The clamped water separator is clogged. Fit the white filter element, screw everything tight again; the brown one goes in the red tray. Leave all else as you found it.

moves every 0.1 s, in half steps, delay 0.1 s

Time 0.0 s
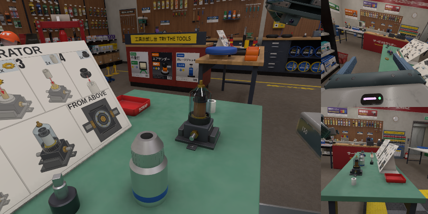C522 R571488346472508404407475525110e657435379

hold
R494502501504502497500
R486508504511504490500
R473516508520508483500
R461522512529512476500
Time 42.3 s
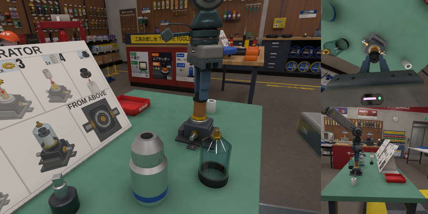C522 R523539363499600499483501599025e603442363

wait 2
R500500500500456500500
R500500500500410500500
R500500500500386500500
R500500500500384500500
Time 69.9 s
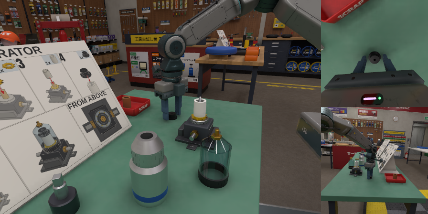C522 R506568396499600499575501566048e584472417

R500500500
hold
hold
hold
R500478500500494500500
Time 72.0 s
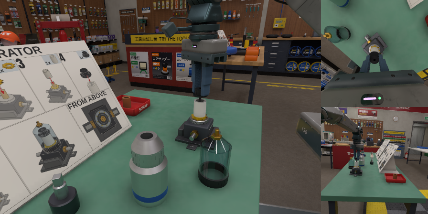C522 R523536362499600499452500588024e593464416

hold
hold
hold
R500502500
hold
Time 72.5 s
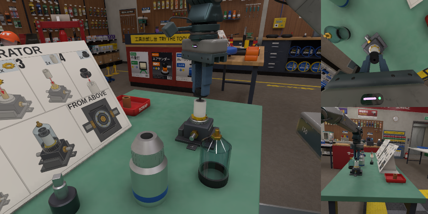C522 R523536363499600499452500588024e593464416

R500506500
R500508502
R500510502
R500510500
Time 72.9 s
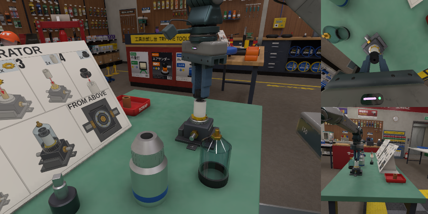C522 R523537363499600499452500588024e593464417

R500510500
R500510500
R500506500
hold
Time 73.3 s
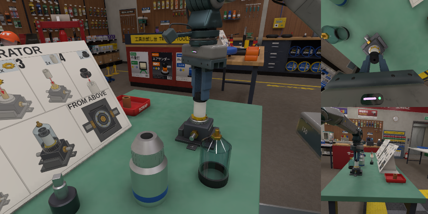C522 R523539363499600499452501588024e592465417

hold
R500504500500546502500
R500504500500590502500
R500504502502616502500
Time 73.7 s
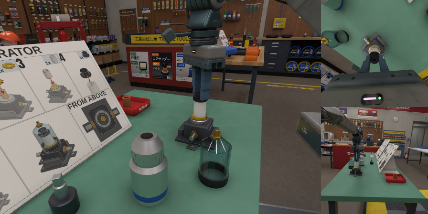C522 R523539363499600499470501595024e593464416

R500504502500618500500
R500502502500620500500
R500502502502620500500
R500502502502618500500e512472454
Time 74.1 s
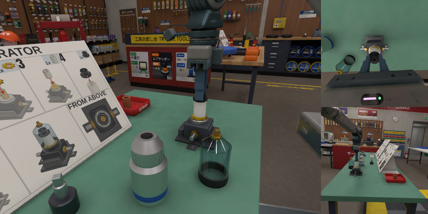C522 R523539363499600499548501587024e596455407

R500502502500618500500
R500502502500618500500
R500502502502618500500
R500500502502618500500
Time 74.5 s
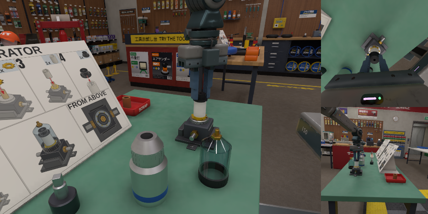C522 R523539363499600499597501524024e599450398

R500500502502618500500
R500500502502618500500
R500500502502618500500e504488469
R500500502500618500500
